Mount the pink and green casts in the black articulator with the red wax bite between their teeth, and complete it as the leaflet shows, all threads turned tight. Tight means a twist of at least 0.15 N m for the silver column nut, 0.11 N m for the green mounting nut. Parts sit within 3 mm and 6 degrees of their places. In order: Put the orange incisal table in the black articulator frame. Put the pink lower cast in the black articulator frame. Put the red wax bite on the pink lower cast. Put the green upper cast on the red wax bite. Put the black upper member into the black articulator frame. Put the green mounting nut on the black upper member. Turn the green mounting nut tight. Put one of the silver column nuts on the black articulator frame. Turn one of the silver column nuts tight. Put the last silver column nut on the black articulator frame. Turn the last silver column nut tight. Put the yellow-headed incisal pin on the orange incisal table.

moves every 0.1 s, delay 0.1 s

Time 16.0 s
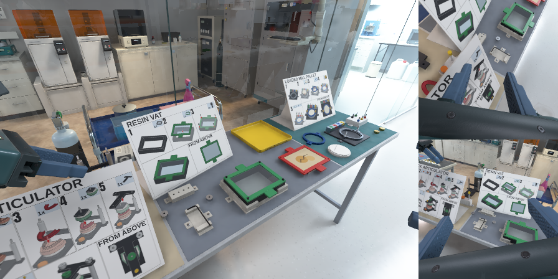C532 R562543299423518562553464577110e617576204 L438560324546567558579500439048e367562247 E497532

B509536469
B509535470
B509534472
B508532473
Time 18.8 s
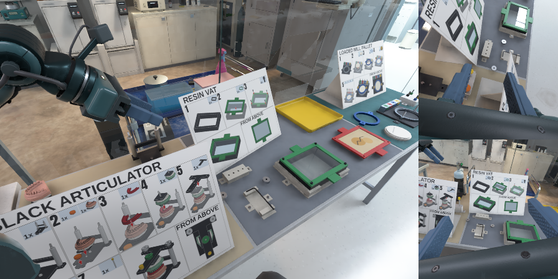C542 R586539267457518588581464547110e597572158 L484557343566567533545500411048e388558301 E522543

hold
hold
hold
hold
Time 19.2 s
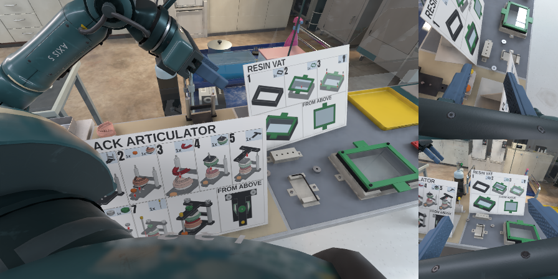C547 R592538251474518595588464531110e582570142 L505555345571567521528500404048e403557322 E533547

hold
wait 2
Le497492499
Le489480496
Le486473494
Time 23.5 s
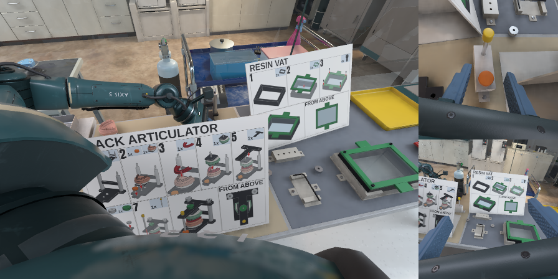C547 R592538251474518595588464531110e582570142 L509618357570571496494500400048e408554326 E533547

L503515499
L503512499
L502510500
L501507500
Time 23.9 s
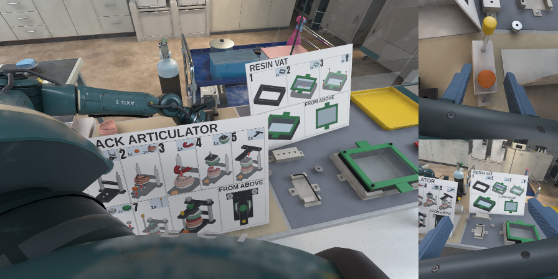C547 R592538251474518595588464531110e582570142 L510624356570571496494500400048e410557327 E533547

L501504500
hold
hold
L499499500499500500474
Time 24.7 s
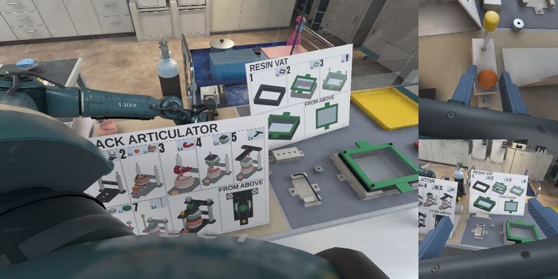C547 R592538251474518595588464531110e582570142 L510626356570571496494500400027e410557327 E533547

hold
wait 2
Le501495502
L500500500e503489505
Le504485507
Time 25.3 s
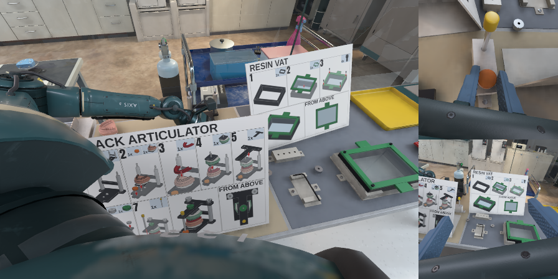C547 R592538251474518595588464531110e582570142 L510626356570571496494500400026e411555328 E533547

Le505486507
Le506486507
Le505486506
Le506487506
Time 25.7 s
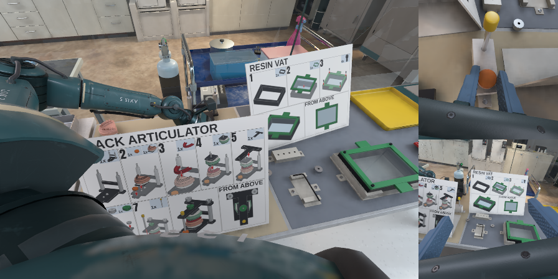C547 R592538251474518595588464531110e582570142 L510626356570571496495500400026e413549331 E533547

Le506485506
L501500500e507486506
Le508487506
Le509487506
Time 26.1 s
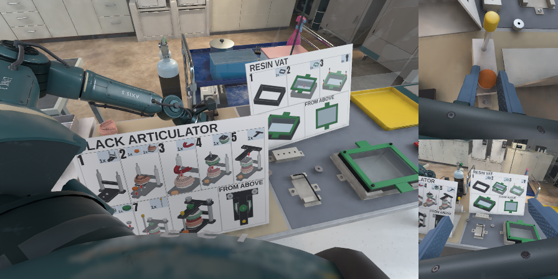C547 R592538251474518595588464531110e582570142 L510626357570571496495500400026e416543334 E533547

Le507486505
Le508488505
Le506491504
hold
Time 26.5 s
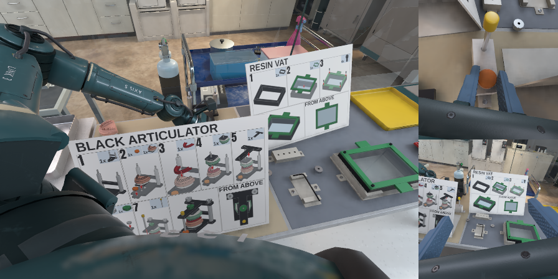C547 R592538251474518595588464531110e582570142 L510626357570571496495500400026e419539336 E533547

hold
hold
L500489502500500499500
L498480507500498499500
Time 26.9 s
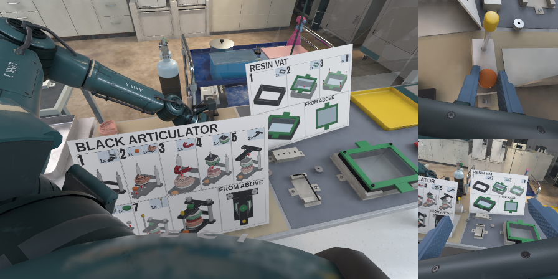C547 R592538251474518595588464531110e582570142 L510626357570572496495500400025e419537336 E533547

L491481521500494499500e485499493
L482490534500491500500e483507492
L477499542500489500500e489509493
L480506541500488500500e497509497
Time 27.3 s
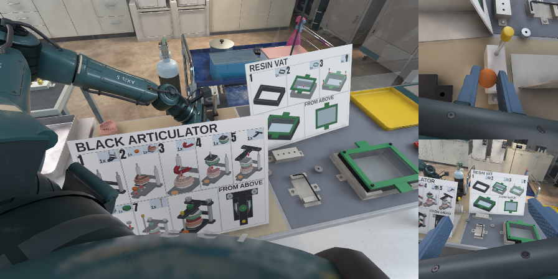C547 R592538251474518595588464531110e582570142 L505619367571571503504500400025e413538333 E533547

L489514532500490500500
L496520522500492500500
L501521513500494501500
L503516507501496501500
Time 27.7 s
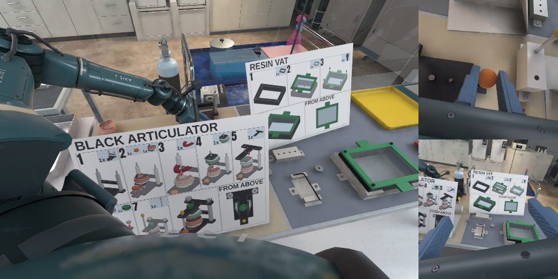C547 R592537251474518595588465531110e583570142 L500625379569571512518499402025e416542334 E533547

L503508502501498500500
L501503500
hold
hold
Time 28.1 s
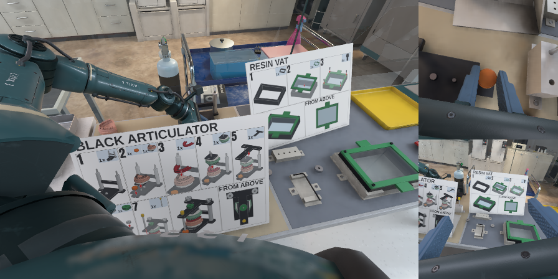C547 R592537251474518595588464531110e583570142 L501628381569571515520500402025e417544335 E533547

hold
L498502500
L496504500
L496504500
L497504500
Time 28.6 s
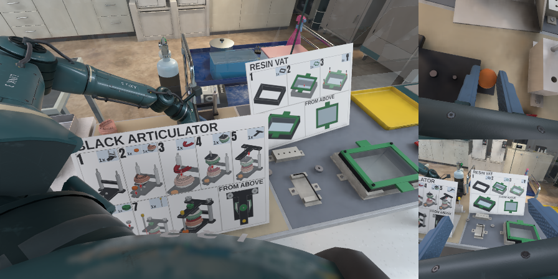C547 R592537251474518595588465531110e583570142 L500629381569571515521500402025e417544334 E533547

L498505499
L499505499
L500504500
L501505500
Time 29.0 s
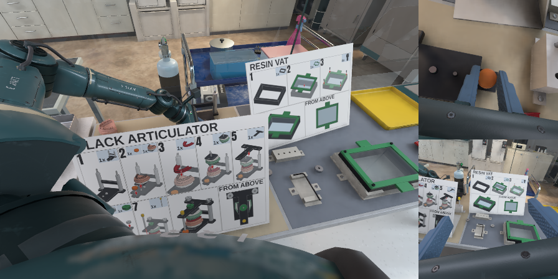C547 R592537251474518595588465531110e583570142 L500631380569571515521500402025e417546334 E533547

L500505500
L500505500
L500505500
L500505500
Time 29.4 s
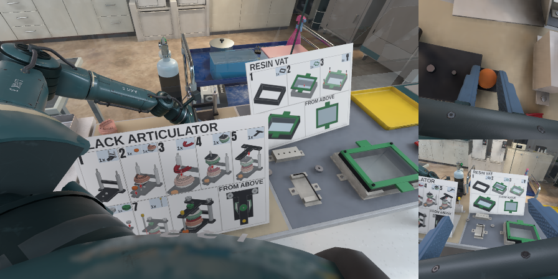C547 R592537251474518595588464531110e583570142 L500633380569571515520500402025e417547334 E533547

L500506500499500501500
L500500500500500500500
L500501500500500500500
hold
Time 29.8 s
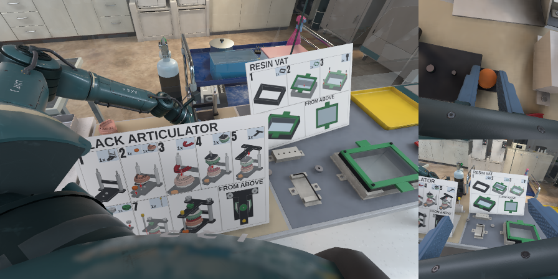C547 R592537251474518595588465531110e583570142 L500633380569571515520500402025e417548334 E533547

hold
hold
hold
L500501500499500501515
hold
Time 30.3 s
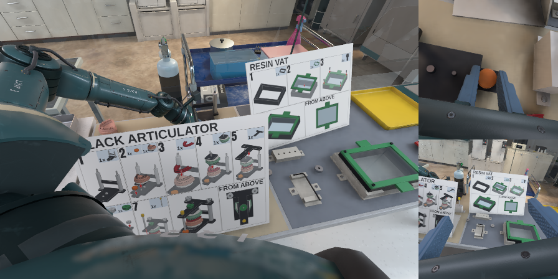C547 R592537251474518595588464531110e583570142 L500633380569571514521500402027e417547334 E533547

hold
L500499500
hold
L500498500
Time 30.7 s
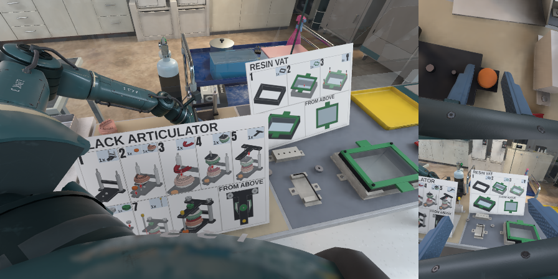C547 R592537251474518595588464531110e583570142 L500633380568572514520500402040e418547334 E533547

L500497500
hold
hold
hold
L500489500500500500540
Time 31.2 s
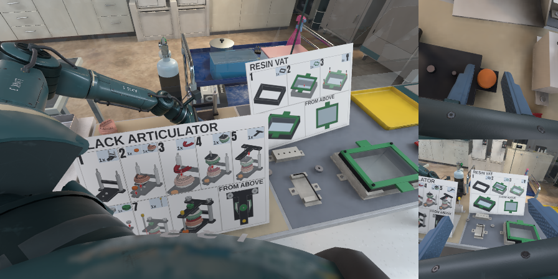C547 R592537251474518595588464531110e583570142 L500633380569571514520500402040e417547334 E533547

L498478500500500501540
L490469501500499503540
L481468501499498505540e481477490
L466473503498496506535e473487483
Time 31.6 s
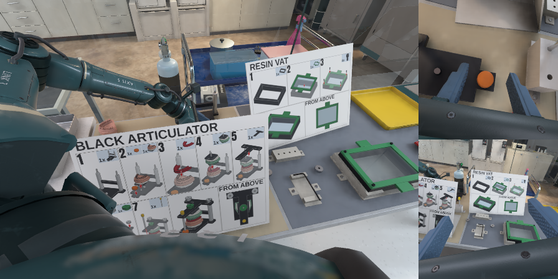C547 R592537251474518595588465531110e583570142 L497623381566573515522500402065e412538332 E533547

L453482504498496508500e469497479
L447491505498496509500e470502477
L446496506497495509500e475503479
L445499506497495509500
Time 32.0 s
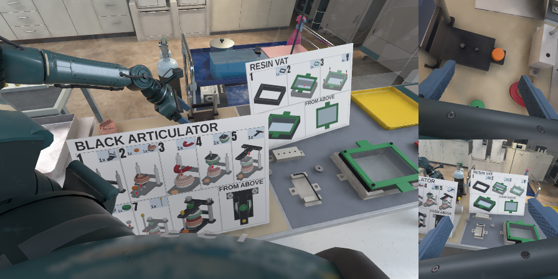C547 R592537251474518595588465531110e583570142 L477616382556581516528500404096e400538322 E533547

L445501505497495510500
L445502505497495510500
L444502505497495510500
L445501504496495510500
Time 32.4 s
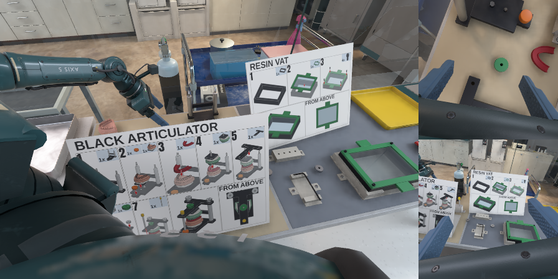C547 R592537251474518595588464531110e583570142 L453616384543589516535500406096e393539315 E533547

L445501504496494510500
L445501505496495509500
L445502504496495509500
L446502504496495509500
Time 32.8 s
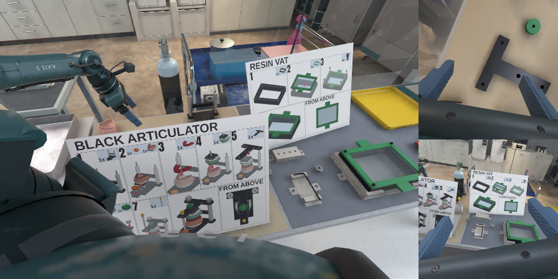C547 R592537251474518595588464531110e583570142 L429616386529595513542500409096e390540311 E533547

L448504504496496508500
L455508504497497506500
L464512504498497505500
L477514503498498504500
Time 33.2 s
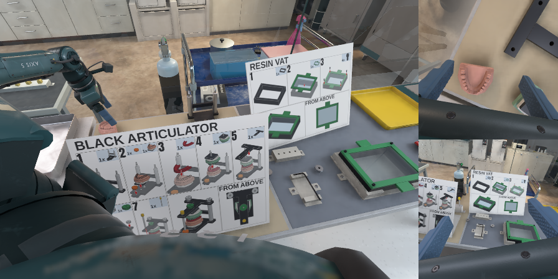C547 R592537251474518595588464531110e583570142 L408619387519598510547500412096e391540312 E533547

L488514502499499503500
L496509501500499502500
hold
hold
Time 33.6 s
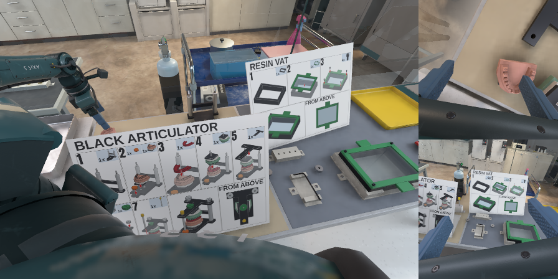C547 R592537251474518595588465531110e583570142 L403623388515598509549500413096e393540314 E533547

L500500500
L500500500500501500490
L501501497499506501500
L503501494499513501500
